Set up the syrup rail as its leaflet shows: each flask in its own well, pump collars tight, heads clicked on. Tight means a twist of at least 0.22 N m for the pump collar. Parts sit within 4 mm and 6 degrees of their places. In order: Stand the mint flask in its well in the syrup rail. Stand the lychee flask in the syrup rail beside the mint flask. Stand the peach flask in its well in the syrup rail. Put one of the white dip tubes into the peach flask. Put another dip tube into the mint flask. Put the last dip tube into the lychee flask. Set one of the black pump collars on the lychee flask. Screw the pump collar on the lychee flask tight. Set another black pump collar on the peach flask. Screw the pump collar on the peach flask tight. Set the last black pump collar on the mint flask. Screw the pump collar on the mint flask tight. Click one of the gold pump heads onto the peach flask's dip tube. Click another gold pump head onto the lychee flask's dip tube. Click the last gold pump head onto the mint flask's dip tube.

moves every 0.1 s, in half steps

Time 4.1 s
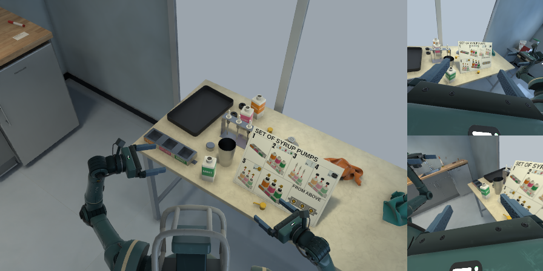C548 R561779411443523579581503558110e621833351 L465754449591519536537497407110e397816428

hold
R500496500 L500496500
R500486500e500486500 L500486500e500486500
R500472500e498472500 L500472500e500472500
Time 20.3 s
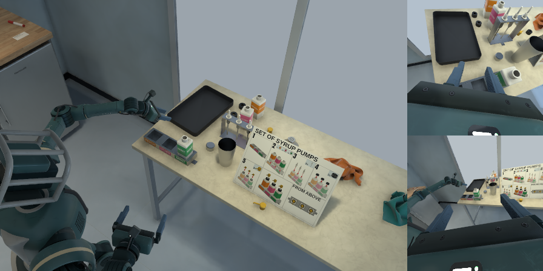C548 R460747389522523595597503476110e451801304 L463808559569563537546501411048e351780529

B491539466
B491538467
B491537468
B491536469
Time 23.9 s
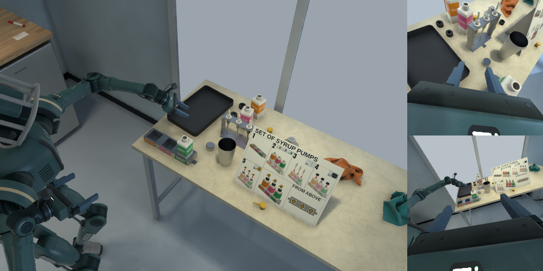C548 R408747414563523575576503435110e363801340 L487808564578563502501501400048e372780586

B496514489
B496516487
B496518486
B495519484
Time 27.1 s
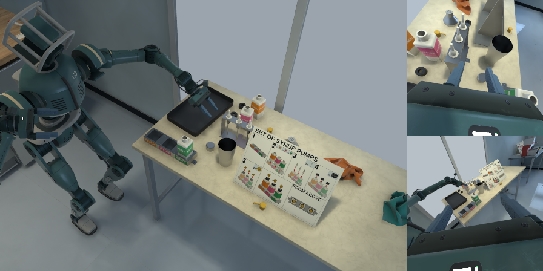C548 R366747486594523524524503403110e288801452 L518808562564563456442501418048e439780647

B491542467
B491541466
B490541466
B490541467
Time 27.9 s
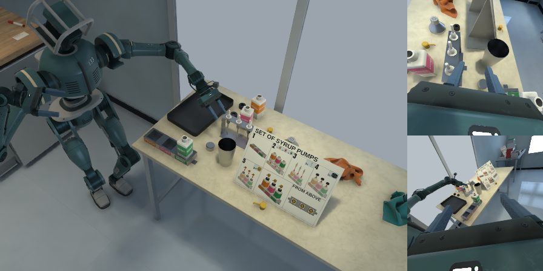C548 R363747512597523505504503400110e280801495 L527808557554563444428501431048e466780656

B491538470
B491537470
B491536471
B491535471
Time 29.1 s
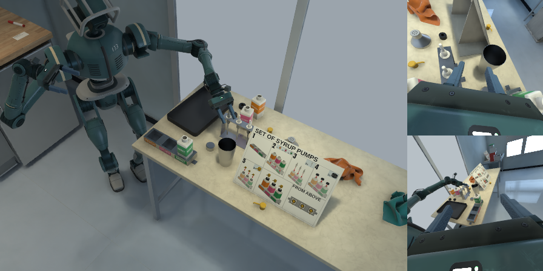C548 R367747545596523482480503402110e282801548 L537808549539563433413501450048e501780660

B494525480
B495523482
B495522483
B495520484
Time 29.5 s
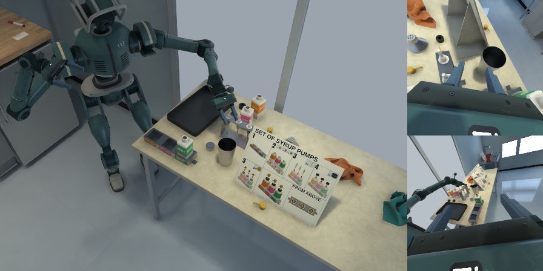C548 R369747552594523476475503403110e284801560 L539808547535563431411501455048e509780659

B495519485
B495517486
B496515487
B497513489
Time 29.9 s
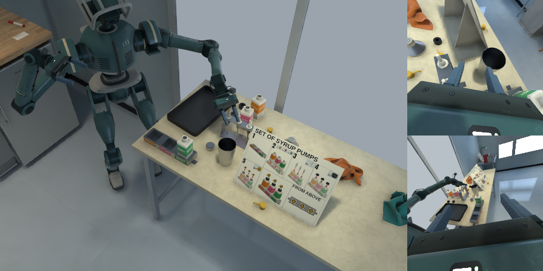C548 R371747557593523473471503404110e286801569 L540808546533563430409501459048e515780659

B497512490
B497511492
B498509493
B498507494
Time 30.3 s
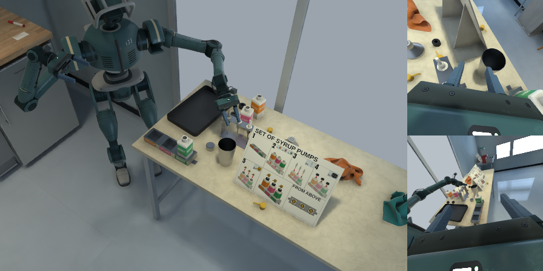C548 R372747561593523470468503405110e288801575 L541808544531563429408501462048e519780658

B498505496
B499503497
hold
hold
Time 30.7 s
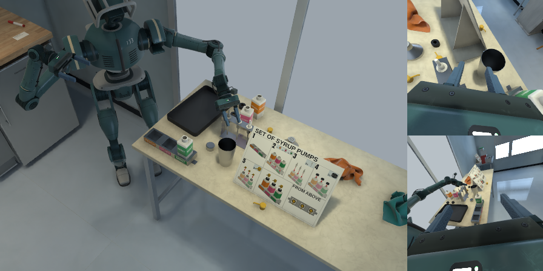C548 R372747562592523469467503406110e288801577 L541808544530563428407501463048e520780658

hold
hold
L504486505500490500500
L511474512500480500500
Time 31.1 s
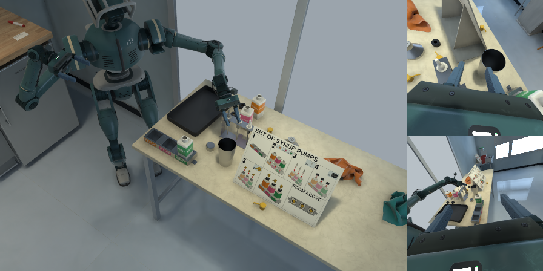C548 R372747562592523469467503406110e288801577 L542807544532563429408501460048e520780658

L519468525500470500500
L527474538500464500504
L530480548500462500500
L533486552500462500500
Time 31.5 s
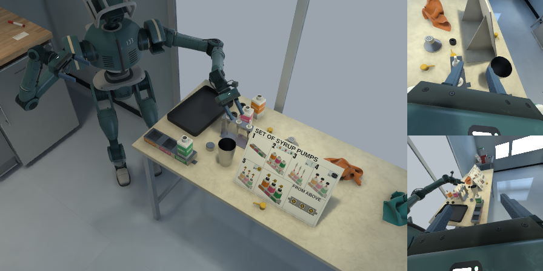C548 R372747562592523469467503406110e288801577 L547801551548563439421501439052e521778660

L534490553500462500500
L531494553502462501500
L531496553502462501500
L533498554500462500500
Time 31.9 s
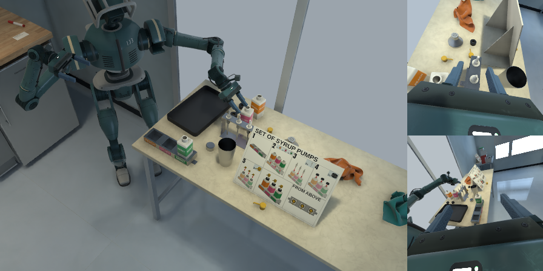C548 R372747562592523469467503406110e288801577 L554800563563564455441501419052e521778662

L533500554500462500500
L530504555500462500500
L530508555500462500500
L530512555500462500500
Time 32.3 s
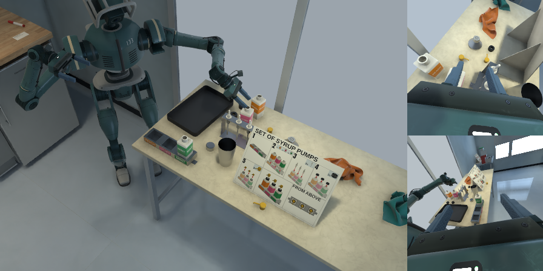C548 R372747562592523469467503406110e288801577 L561800574573563474466500406052e521778663

L528520551502462501500
L522528546502462501500
L513532533500466500500
L510534521500472500500
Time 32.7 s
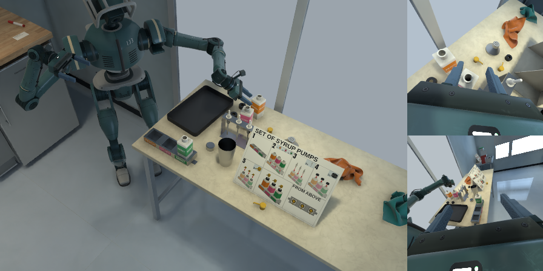C548 R372747562592523469467503406110e288801577 L566806584577564494492500400052e521779662

L505530511500482500500
L502522504500490500500
L499512502
hold
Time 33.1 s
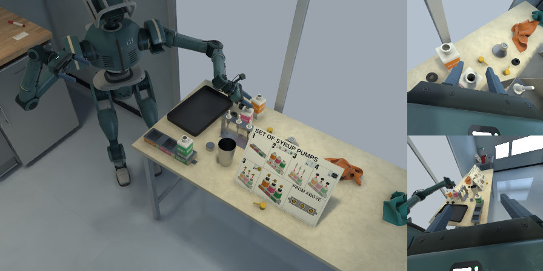C548 R372747562592523469467503406110e288801577 L567811585577564501502500400052e520781660

hold
hold
L497516501
L497534501
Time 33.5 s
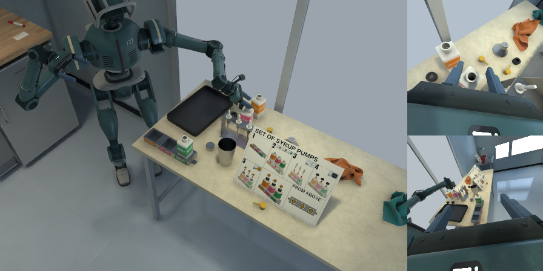C548 R372747562592523469467503406110e288801577 L566813586577564501502500400052e520782660

L497544501
L497542501e498508499
L500534500e499504497
L500526500
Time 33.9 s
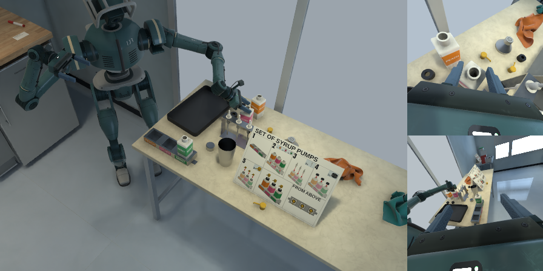C548 R372747562592523469467503406110e288801577 L566821586577564501502500400052e520784660

L500514500
hold
L500500500
L500500500502500501471
hold
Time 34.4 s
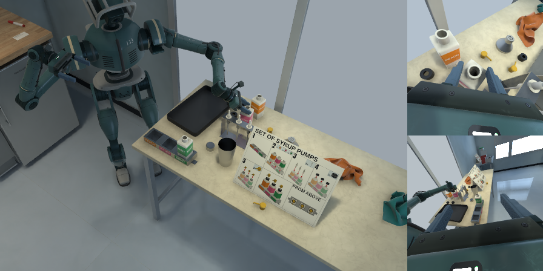C548 R372747562592523469467503406110e288801576 L566823586576564501502500400048e520784660

L500500500
hold
hold
hold
hold
L500500500500500500493
L500500500500500500504
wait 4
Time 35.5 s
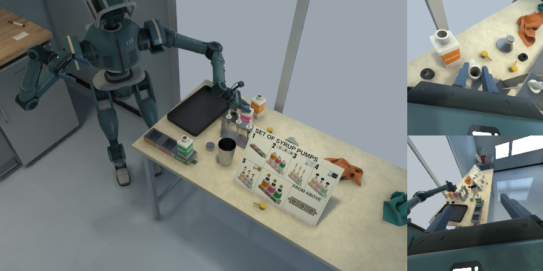C548 R372747562592523469467503406110e288801576 L566823586576565502502500400029e520784660

L498474499500504500500
L499444497500510500500
L499414494500518500500
L496400492500526500500
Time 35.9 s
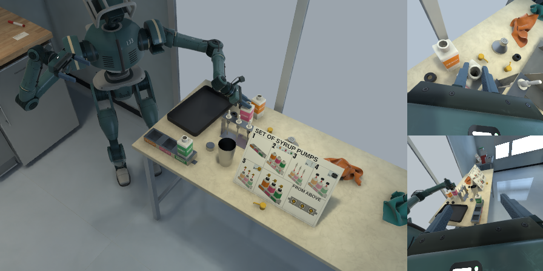C548 R372747562592523469467503406110e288801576 L566812585576565496494501400029e521781662

L490392490500532500500
L485390487500534500500
L479392485500532500500
L471396482500532500500
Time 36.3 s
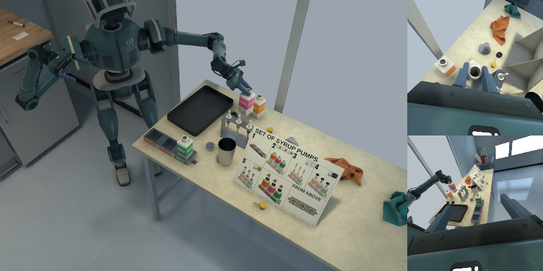C548 R372747562592523469467503406110e288801576 L562789583573565478471501404029e522774667

L460400477500532500500
L449406475500532500500
L432420468499532502500e501476484
L417438462499534502500
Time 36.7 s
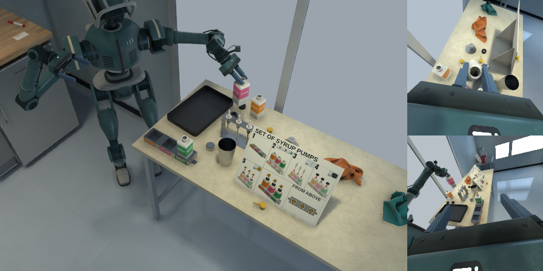C548 R372747562592523469467503406110e288801577 L551769578566565461449501414029e522769665

L406462460500532500500
L399486457500532500500
L394506456500532500500
L396520457500532500500
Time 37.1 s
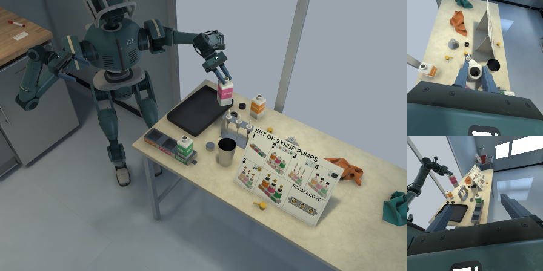C548 R372747562592523469467503406110e288801577 L530765569555565447430501429029e522768659

L397526459500532500500
L396528457499534502500
L395528459499534502500e492506465
L395530459500532500500
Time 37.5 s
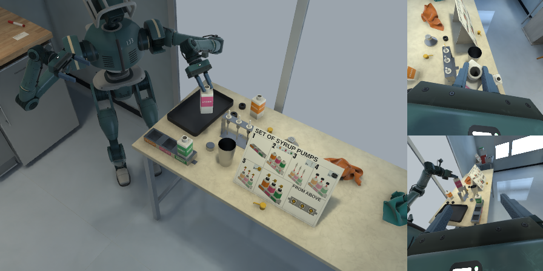C548 R372747562592523469467503406110e288801577 L510769561542564436416501446029e521770653

L396532460500532500500
L398536461502532501500
L400542462502534501500
L403550465500534500500
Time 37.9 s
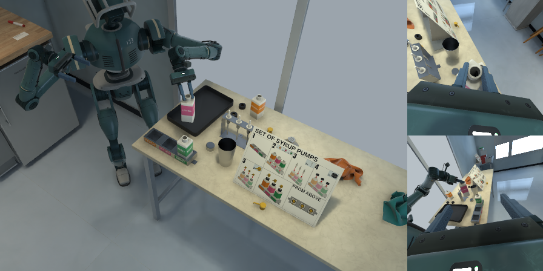C548 R372747562592523469467503406110e288801577 L487777553526565428406501467029e518774643

L411560468500532500500
L418572471500532500500
L431582477500532500500e492536494
L444588483499532502500
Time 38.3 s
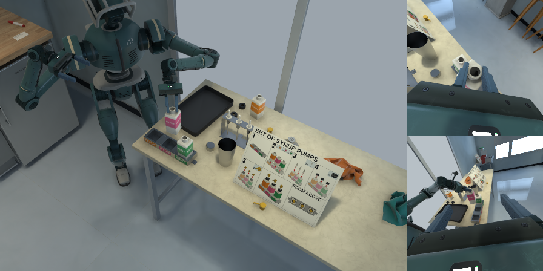C548 R372747562592523469467503406110e288801577 L467793546506565424400501494029e515782638

L464582489499528502500
L480572494500522500500
L491554499500514500500
L497536501500508500500
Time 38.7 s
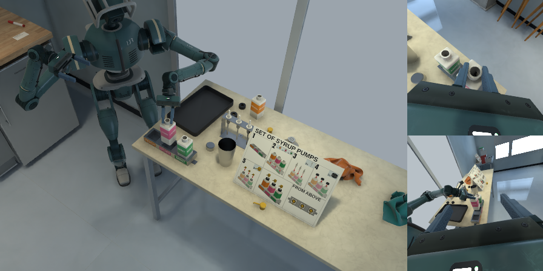C548 R372747562592523469467503406110e288801577 L461808544493564424401501510029e514789642

L499516502
L500504500500502500500
hold
hold
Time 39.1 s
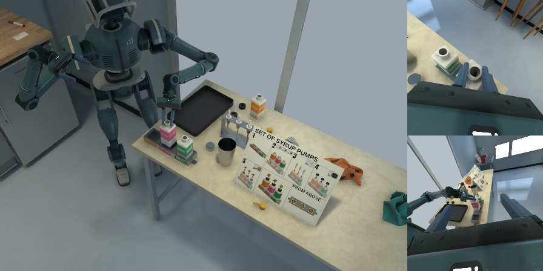C548 R372747562592523469467503406110e288801577 L461811544491564424401501512029e514789642

L503508495500498500500
L507518490
L506526492500498500500
L502528497
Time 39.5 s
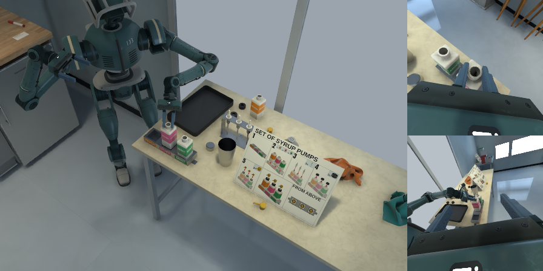C548 R372747562592523469467503406110e288801577 L462813543492565424401501511029e514791642

L500528500
L499528502
L499526502
L500522500
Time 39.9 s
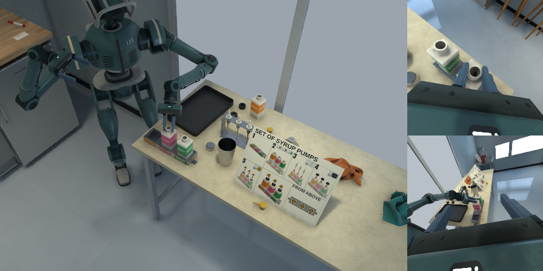C548 R372747562592523469467503406110e288801577 L462819543492564424401501511029e513794643

L500514500
hold
hold
L500502500503500499519
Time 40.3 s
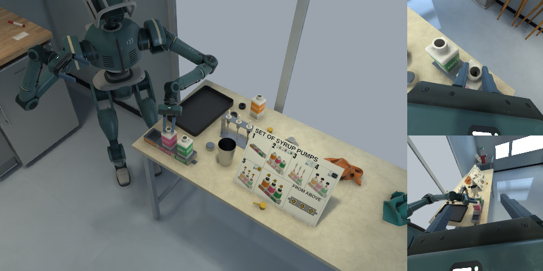C548 R372747562592523469467503406110e288801577 L462821543492564424401501511029e513795644

L502496501
L502474501e505482493
L506452502500496500500e507474493
L525444505500484500500e508474496
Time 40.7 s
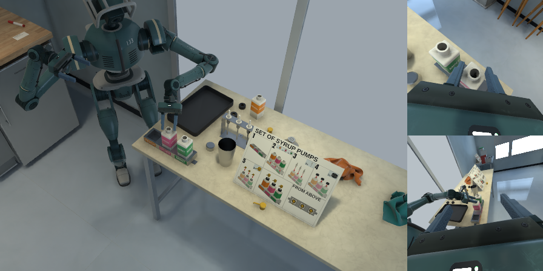C548 R372747562592523469467503406110e288801576 L463816543493565424400501510048e514791643

L549448510500472500504e508478503
L572464515498464499500e510482517
L586480520498462499500
L592488522500462500500
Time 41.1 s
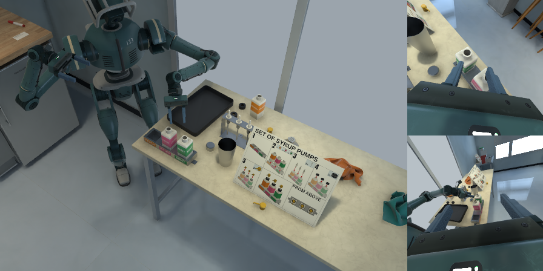C548 R372747562592523469467503406110e288801577 L477808546511564424401501486052e516788646

L592492525500462500500
L593492527500462500500
L592492529500462500500
L591492531501462498500
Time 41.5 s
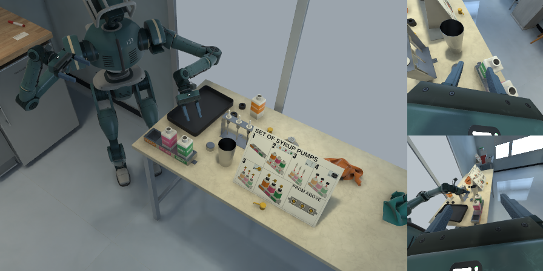C548 R372747562592523469467503406110e288801577 L497806552532564430409500459052e518786653

L589492532501462498500
L587492536500462500500
L586492537498462499500e507484522
L585492539499462497500
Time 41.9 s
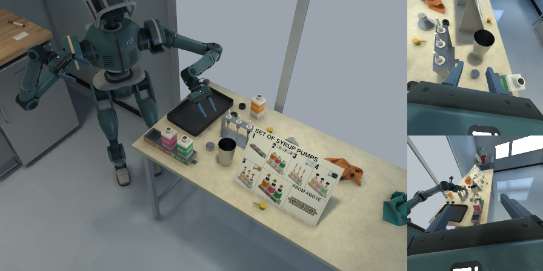C548 R372747562592523469467503406110e288801577 L516805559550564442424501435052e520783658

L585490539501464498500
L584490543500462500500
L583492545500462500500
L581492548500462500500
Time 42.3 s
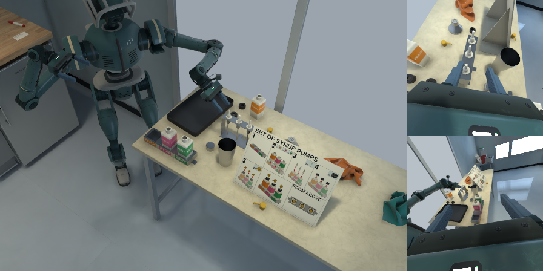C548 R372747562592523469467503406110e288801577 L534803568564564458445501417052e521781662

L578492549500462500500
L577492550498462499500
L577492553499462497500
L575492557501462498500
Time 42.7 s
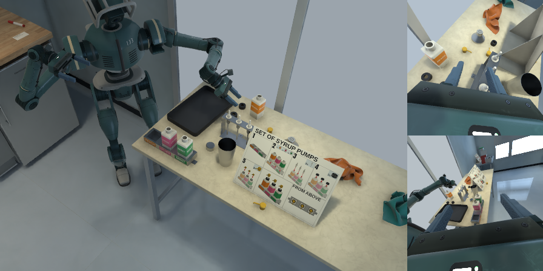C548 R372747562592523469467503406110e288801577 L551801578573564477470500405052e521780664

L572490557500464500500
L571490559500464500500
L570490560500462500500
L567494561500462500500
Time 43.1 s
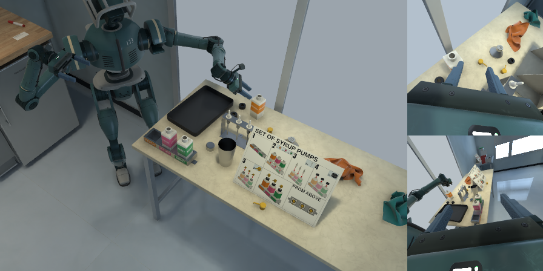C548 R372747562592523469467503406110e288801577 L565800589577564496494500400052e521779666

L565498561500462500500
L563508560501462498500
L558522557501464498500
L544538545499468497500e500502490
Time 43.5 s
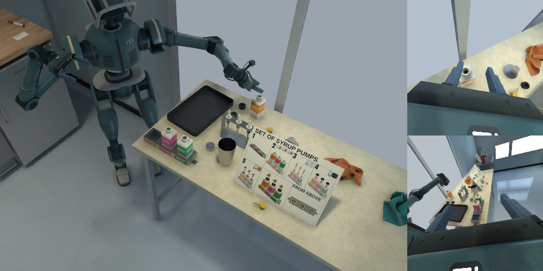C548 R372747562592523469467503406110e288801577 L580801604574564520525501403052e521779665

L527548531498472499500e499502487
L511542515500480500500e498500489
L503532507500490500500
L499516502500496500500
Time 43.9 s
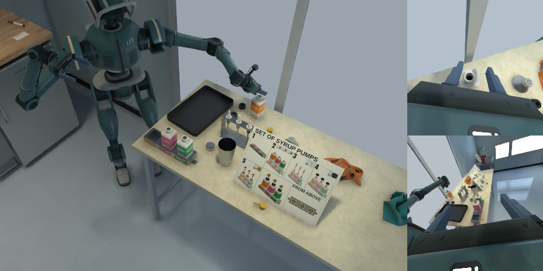C548 R372747562592523469467503406110e288801577 L584810608570564530540500408052e521779662

hold
hold
hold
L499516504
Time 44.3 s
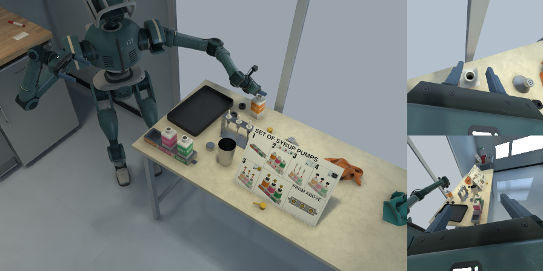C548 R372747562592523469467503406110e288801577 L584811608570564531540500408052e521779662

L497534508501500498500
L495544507
L498544503
L499538502
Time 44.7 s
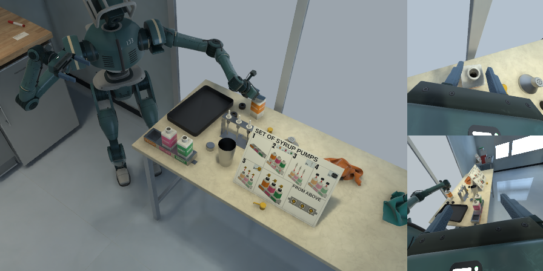C548 R372747562592523469467503406110e288801577 L584820609571564531540500409052e521782663

L500530500
L500516500
hold
L500500500
L500500500500500500471
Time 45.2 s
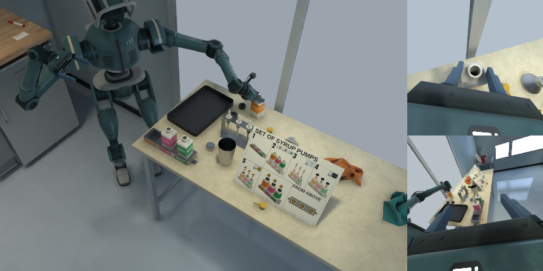C548 R372747562592523469467503406110e288801577 L584823609571564531540500408052e520783663

hold
hold
hold
hold
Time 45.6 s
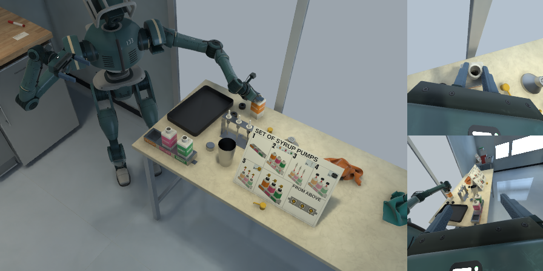C548 R372747562592523469467503406110e288801577 L584823609571564531540500408029e520783663

hold
hold
L500500500500500500493
L500500500500500500504
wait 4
L501474498500502500500
L501444498500506500500
L499416497500512500500
